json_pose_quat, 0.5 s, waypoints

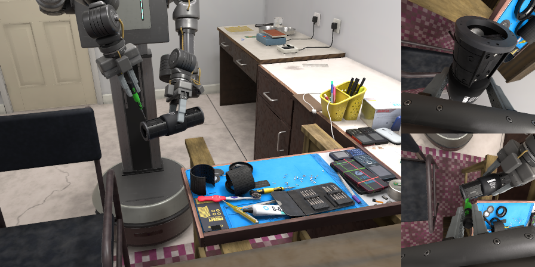R 626 18 259, -13 27 -95, -32 90 30, 16. L 574 142 122, 60 -22 -76, 79 31 53, 69. Camera 1620 47 611, -88 15 -46, 18 98 -3
{"right": {"position": [0.626, 0.018, 0.259], "rotation": [0.043, 0.172, -0.973, -0.146], "gripper": 0.016}, "left": {"position": [0.574, 0.142, 0.122], "rotation": [0.327, 0.578, 0.741, 0.104], "gripper": 0.069}}

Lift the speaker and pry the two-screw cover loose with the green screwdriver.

{"right": {"position": [0.622, 0.016, 0.275], "rotation": [0.028, 0.187, -0.972, -0.137], "gripper": 0.000}, "left": {"position": [0.574, 0.141, 0.120], "rotation": [0.349, 0.572, 0.735, 0.104], "gripper": 0.050}}
